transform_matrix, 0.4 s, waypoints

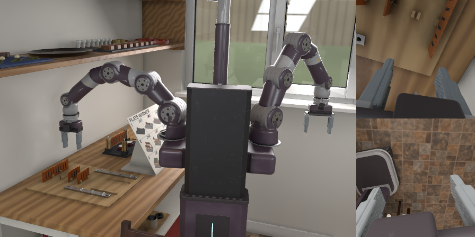R 301 -449 237, 0 0 -100, 0 -100 0, 94. L 171 684 130, 0 0 -100, 10 100 0, 60. Base. Camera -1411 -17 717, 96 12 -26, 13 -99 2
right matrix: 1.000 0.000 0.001 0.301 0.000 -1.000 -0.002 -0.449 0.001 0.002 -1.000 0.237; gripper: 0.094
left matrix: -0.995 0.100 -0.002 0.171 0.100 0.995 -0.002 0.684 0.001 -0.002 -1.000 0.130; gripper: 0.060
base: 0.000 0.000 0.000

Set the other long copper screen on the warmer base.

right matrix: 1.000 0.000 0.000 0.301 0.000 -1.000 -0.001 -0.450 0.000 0.001 -1.000 0.236
left matrix: -0.995 0.100 -0.004 0.171 0.100 0.995 0.000 0.683 0.004 0.000 -1.000 0.131
base: -0.049 0.004 0.045
